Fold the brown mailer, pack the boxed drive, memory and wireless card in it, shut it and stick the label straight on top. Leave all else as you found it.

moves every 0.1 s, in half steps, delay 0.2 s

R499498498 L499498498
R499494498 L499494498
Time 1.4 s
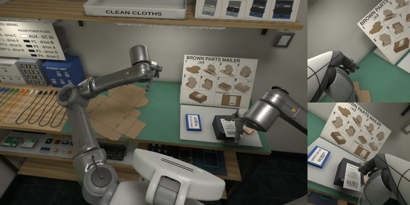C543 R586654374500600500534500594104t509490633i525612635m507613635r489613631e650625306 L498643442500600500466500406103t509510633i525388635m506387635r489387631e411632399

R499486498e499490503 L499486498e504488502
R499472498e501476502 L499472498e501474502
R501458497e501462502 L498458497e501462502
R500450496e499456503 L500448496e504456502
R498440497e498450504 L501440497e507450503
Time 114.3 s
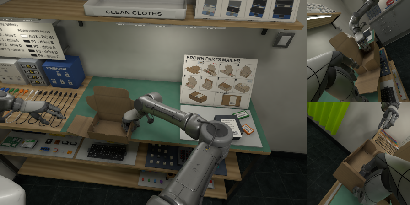C543 R469693403498600500400498503004t518546631i524567635m507565635r489562632e549624339 L371673404530595507407531479089t510498636i525387635m506398635r488413632e293602328

Rt501521490 Lr500487499
Rt501521490 Lt500497501i500498499m500497500
Rt501521490 Lt504471505i501486494m500490499r499492499
Rt501521490 Lt511432499i502471483m500476494r498483494
Rt501521490 Lt518404478i503462474m499460484r496472487
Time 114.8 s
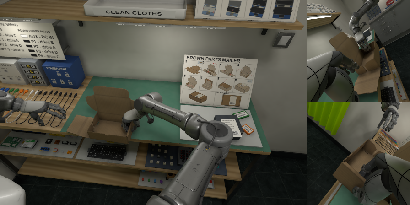C543 R469693403498600500400498502004t518546631i524567635m507565635r489562632e549624339 L371673404530595507407531479102t510503635i525386634m506385635r488386632e293602328

Rt501521490 Lt517414464i503471476m498464482r494469482
Rt501521490 Lm498476484r494474480
Rt501521489 Lm499489491
Rt501521489 Li500500499m500497497
Rt501521489 Lt499502502i502503503m500527517r500508508
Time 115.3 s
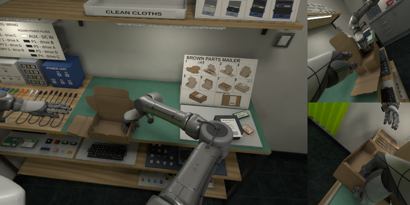C543 R469693403498600500400498502004t518546631i524567635m507565635r489562632e549624339 L371673404530595507407531479037t530398604i529349610m504339615r481347608e293602328

Rt501521490 Lt499508501i502516513m501587516r503554525
Rt501521490 Lt498513500i503524516m501613473r507603501
Rt500521490 Lt498515498i502519512m501585442r508600450
Rt500521490 Lt498514502i501511505m501534446r505558437
Rt500521489m499494497 Lt499504498i500504501
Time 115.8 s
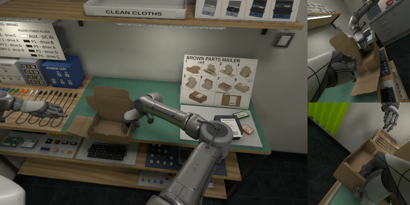C543 R469693403498600500400498502004t518546631i524567635m507565635r489562632e549624339 L371673404530595507407531479000t528408603i531376630m505453598r488448609e293602328

Rt500521489 Lt500502500i500501500m500500493
Rt500521490 Lt500501501m500500496r500499494
Rt500521490m500495498 L495516510506504499500t500501500i501498499r500499495
Rt500521490 L480548532517510497500t500501499
Rt500521490 L469576548525514494500m500500497
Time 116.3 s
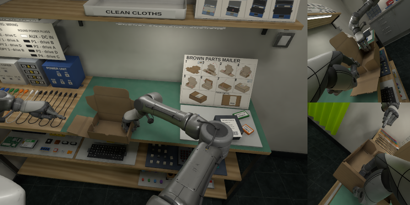C543 R469693403498600500400498502004t518546630i524567635m506565635r489562632e549624339 L370674404531595508407532480000t527414603i531384633m506457576r489460565e293603328

Rt500521490 L464586555527514495500
Rt500521490 L468584551527514495500
Rt500521490 L475580544525514494500m500500497
Rt500521490 L489572531517512494500
Rt500521490 L505562516508508495500
